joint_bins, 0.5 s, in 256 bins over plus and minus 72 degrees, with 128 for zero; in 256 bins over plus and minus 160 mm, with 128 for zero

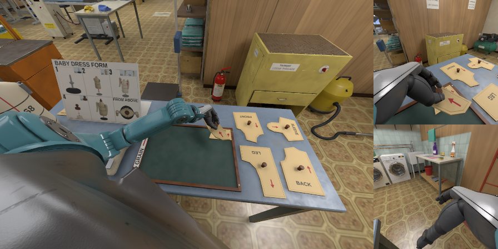R joints -23 0 -18 144 121 97 -58, 294 -311 89, 64 -18 -75, -33 -94 -6, 96, tips 15 -12 123, 21 106 124, 4 106 125. L joints 17 36 -22 119 23 -62 73, 508 180 102, 23 -57 -79, -93 -38 0, 11, tips 15 -31 124, 21 -58 125, 4 -55 125. Torso joints 316. Base. Head 38 50. Camera 126 47 566, 50 39 -77, 61 -79 0

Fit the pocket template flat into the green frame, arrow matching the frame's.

128 128 128 128 128 128 128 255 128 128 128 128 128 128 128 128 128 140 127 108 115 157 144 92 0 128 128 128 128 128 128 128 128 128 128 128 128 128 128 128
